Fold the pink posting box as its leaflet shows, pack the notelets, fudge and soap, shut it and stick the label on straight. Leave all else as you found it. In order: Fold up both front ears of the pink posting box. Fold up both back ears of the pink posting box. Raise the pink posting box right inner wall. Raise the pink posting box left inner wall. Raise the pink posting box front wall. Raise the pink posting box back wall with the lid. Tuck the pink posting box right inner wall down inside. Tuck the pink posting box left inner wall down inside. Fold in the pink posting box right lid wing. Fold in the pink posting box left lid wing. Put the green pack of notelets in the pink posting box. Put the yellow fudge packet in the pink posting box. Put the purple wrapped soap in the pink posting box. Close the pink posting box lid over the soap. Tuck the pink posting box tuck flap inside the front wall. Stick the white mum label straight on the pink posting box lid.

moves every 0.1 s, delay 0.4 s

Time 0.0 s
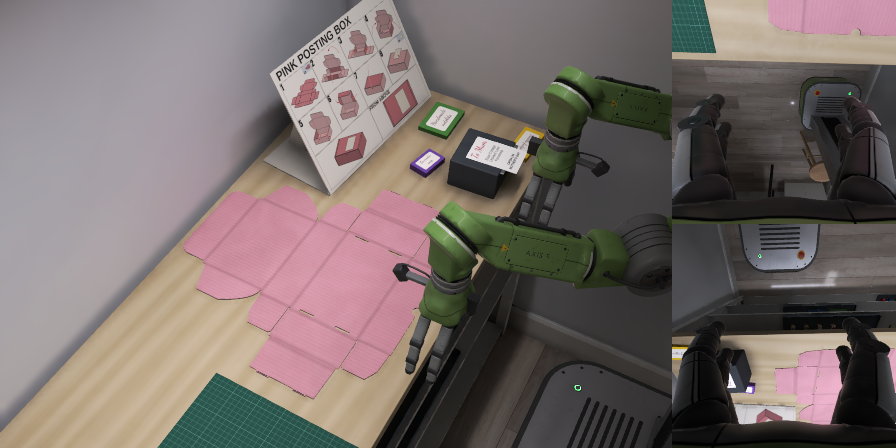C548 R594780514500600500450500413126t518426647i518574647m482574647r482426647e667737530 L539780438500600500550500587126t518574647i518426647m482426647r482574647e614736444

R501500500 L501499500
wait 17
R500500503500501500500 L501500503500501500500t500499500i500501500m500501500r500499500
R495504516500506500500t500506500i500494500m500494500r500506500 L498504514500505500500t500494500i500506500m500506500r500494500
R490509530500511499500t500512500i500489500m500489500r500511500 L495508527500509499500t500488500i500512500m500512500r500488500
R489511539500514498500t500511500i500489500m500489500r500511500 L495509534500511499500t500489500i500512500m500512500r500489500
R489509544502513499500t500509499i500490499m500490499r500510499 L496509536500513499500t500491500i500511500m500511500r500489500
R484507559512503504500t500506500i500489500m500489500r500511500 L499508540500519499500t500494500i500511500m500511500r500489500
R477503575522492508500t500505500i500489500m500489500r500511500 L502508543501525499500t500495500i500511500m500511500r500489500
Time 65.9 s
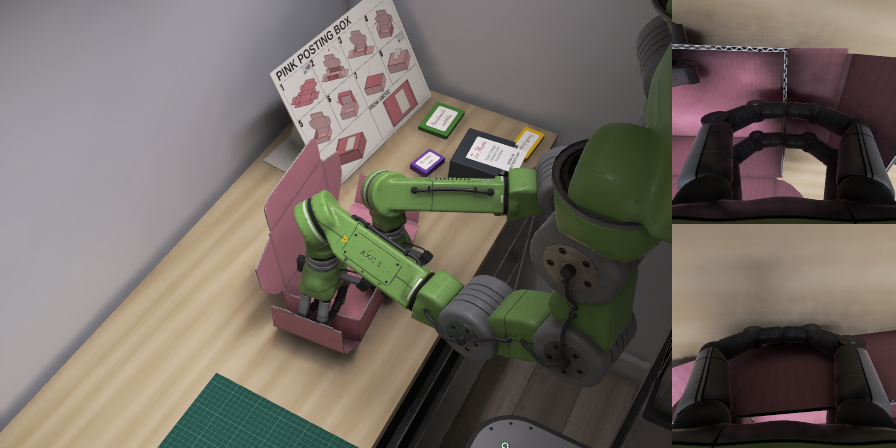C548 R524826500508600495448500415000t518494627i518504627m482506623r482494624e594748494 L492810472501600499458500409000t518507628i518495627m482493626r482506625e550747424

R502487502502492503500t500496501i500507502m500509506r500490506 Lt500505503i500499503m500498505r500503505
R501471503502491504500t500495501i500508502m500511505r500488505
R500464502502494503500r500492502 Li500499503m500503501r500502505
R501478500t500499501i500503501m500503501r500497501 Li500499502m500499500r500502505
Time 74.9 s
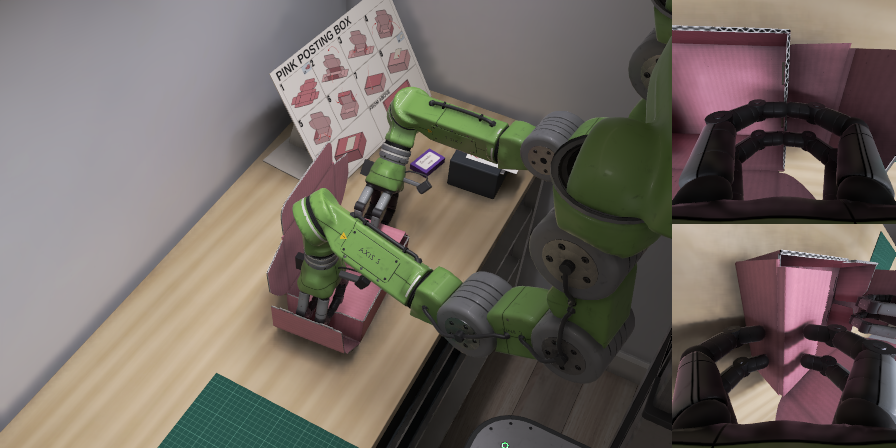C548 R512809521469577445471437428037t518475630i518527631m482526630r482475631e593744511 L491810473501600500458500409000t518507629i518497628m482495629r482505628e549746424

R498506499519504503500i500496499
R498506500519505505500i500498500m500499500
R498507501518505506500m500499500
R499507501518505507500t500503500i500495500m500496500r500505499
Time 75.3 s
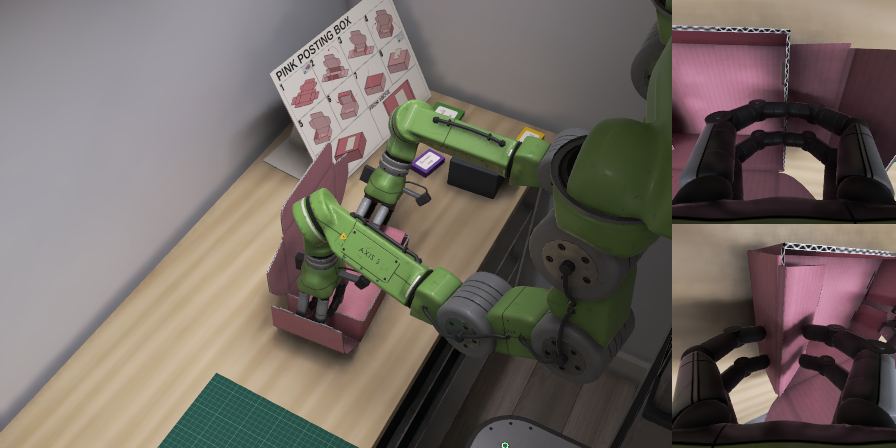C548 R511812522466589469469458414033t518476630i518525630m482523629r482476630e599747503 L491810473501600500458500409000t518507629i518497628m482495629r482505628e549746424

R499507502518505507500t500504499i500493498m500495499r500506498
R500506502515504508500t500505499i500493498m500495499r500507498
R500506502511503509500t500505499i500493498m500495498r500508498
R501506503509503509500i500492498
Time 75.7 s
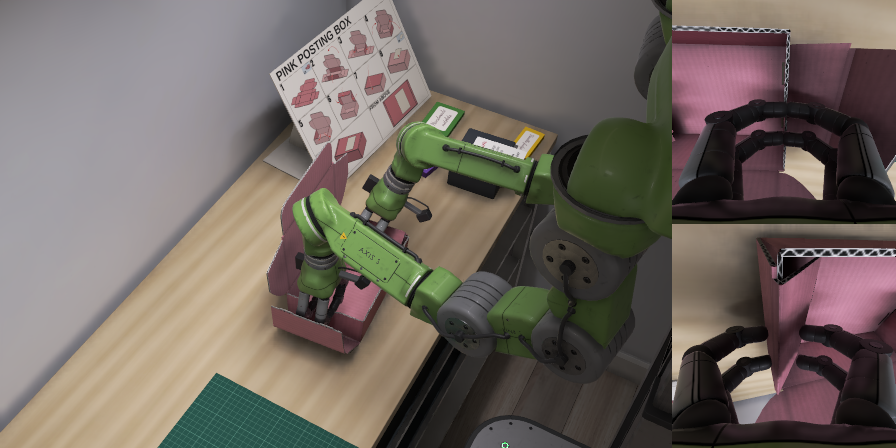C548 R510814523459591495465480408029t518478629i518523629m482521628r482479629e607750496 L491810473501600500458500409000t518507629i518497628m482495629r482505628e549746424

R502507503509503509500i500492498m500496499r500508498
R502508503508502508500t500503500i500491498
R502508503508502506500t500503499i500491497m500497499r500507497
R502507502506502504500i500491497m500496498
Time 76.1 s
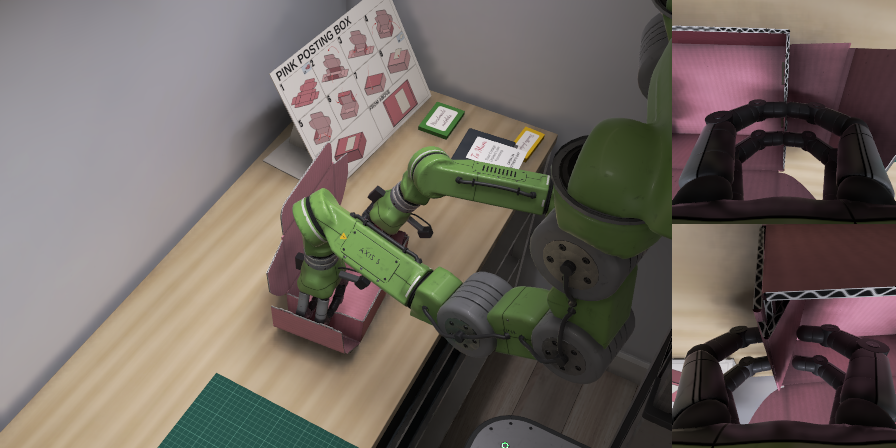C548 R510816524450585516461494408022t518482628i518520628m482515627r482482628e614753493 L491810473501600500458500409000t518507629i518497628m482495629r482505628e549746424

R502506501505502502500t500502499i500491497m500495498r500507497
Rt500502499
Rt500503499i500492498m500495497r500508496
Rm500495497
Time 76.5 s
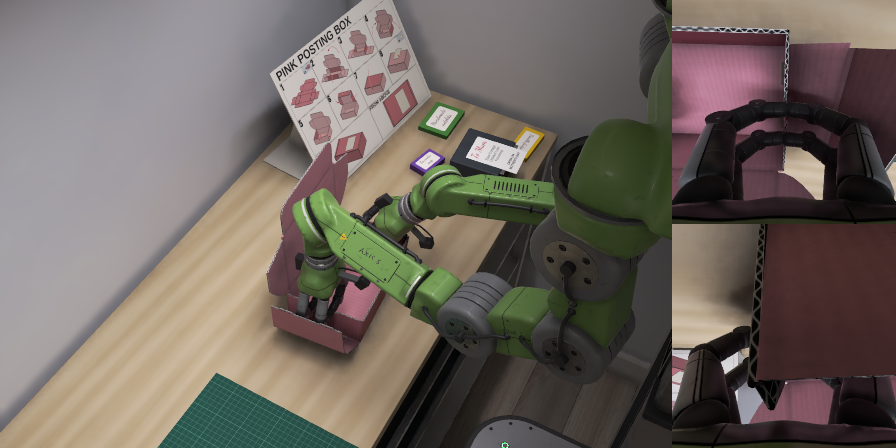C548 R510817525441577526458499409017t518485628i518517627m482513627r482486627e620755491 L491810473501600500458500409000t518507629i518497628m482495629r482505628e549746424

hold
hold
R503506503501500500500t500502500m500494497
R504508505502500501500i500493499
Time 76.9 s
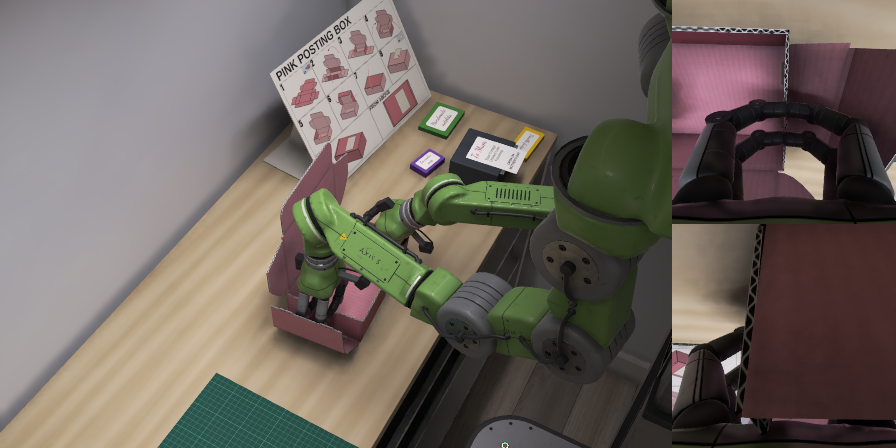C548 R510817525440574530456502410014t518486627i518515626m482512626r482486627e621756491 L491810473501600500458500409000t518507629i518497628m482495629r482505628e549746424

R504510505503500503500i500494499m500494496r500507497
R505512504503500503500
R505514504502500503500t500501499i500494497m500496498
R506516505503500504500
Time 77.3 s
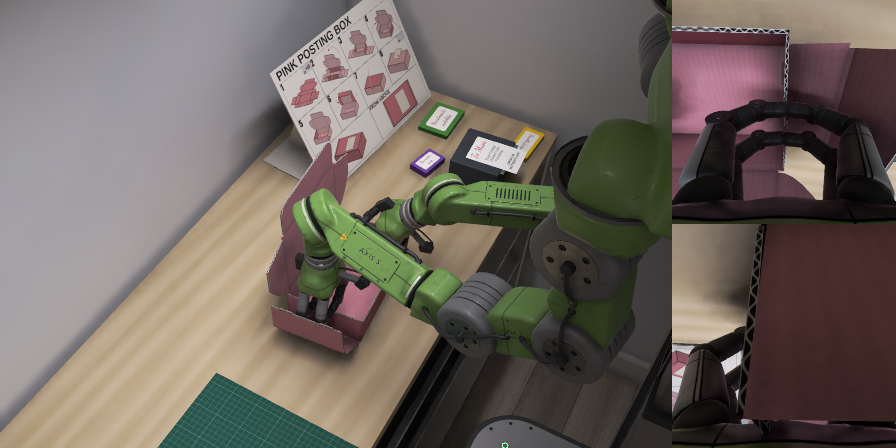C548 R510817526440574530456501410013t518486627i518515626m482512626r482487627e621756491 L491810473501600500458500409000t518507629i518497628m482495629r482505628e549746424

R506519505503500506500i500495498
R507521505503499507500t500506499i500490497m500490497r500510497
R507521505t500507499r500511496
R507521505503499506500r500511496
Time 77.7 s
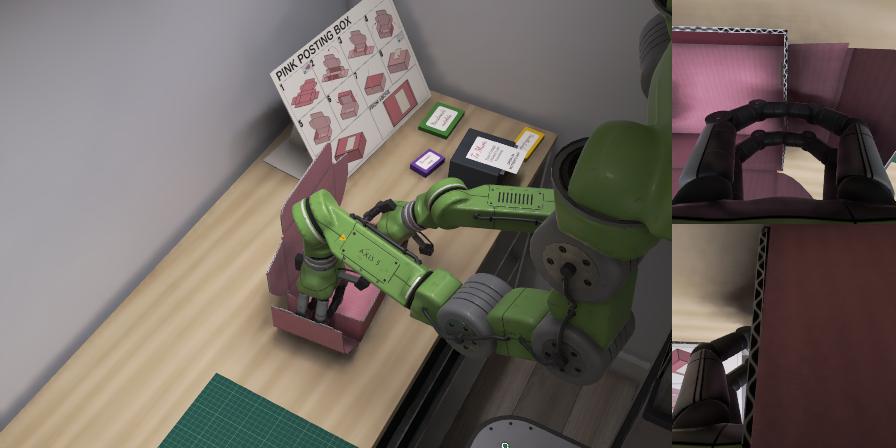C548 R510818526438571532456502410009t518487627i518512626m482511626r482488626e622756490 L491810473501600500458500409000t518507629i518497628m482495629r482505628e549746424

hold
hold
hold
hold
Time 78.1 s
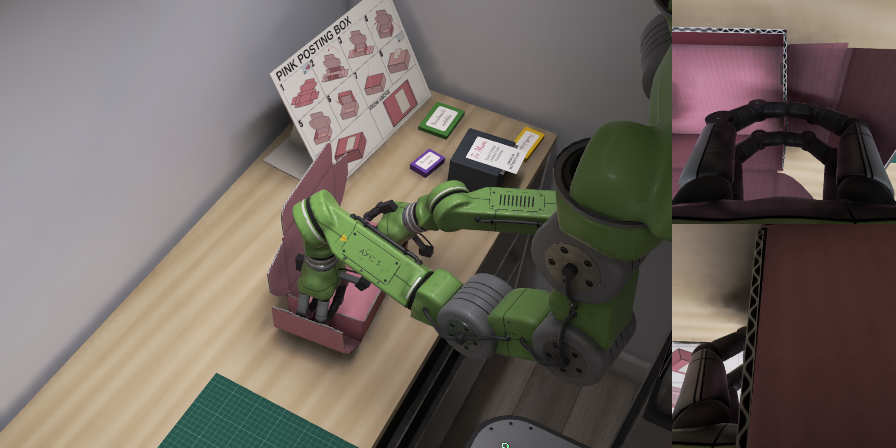C548 R510818526436570533455501411005t518488627i518510627m482510627r482489627e622756490 L491810473501600500458500409000t518507629i518497628m482495629r482505628e549746424

R507521506504499504500 L501499499500500500500t500492495i500510493m500512492r500488493
R507520506 L501489499501500501500t500501501i500496502m500498501r500502502
R507519506503500503500 L499474501503500500500t500507501i500490502m500492501r500507502
L499463501505500498500t500503501i500493502m500496501r500505502
